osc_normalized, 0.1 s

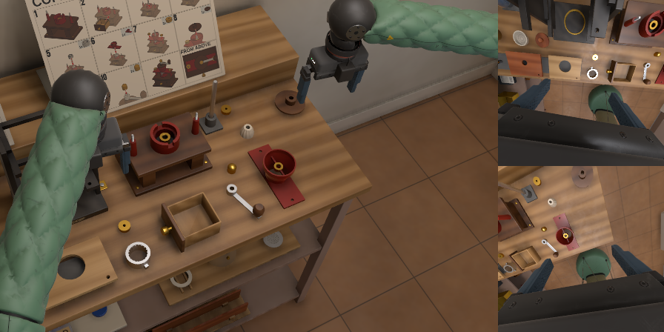R 720 28 1067, 0 0 -100, 0 -100 0, 110. L 639 546 1085, 0 0 -100, 0 -100 0, 110. Camera -20 624 2065, 49 -30 -82, -36 -93 12

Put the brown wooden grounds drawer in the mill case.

[-0.001, -0.002, -0.003, 0.001, 0.001, 0.000, -1.00, 0.000, -0.003, 0.002, 0.000, 0.000, 0.000, -1.00]
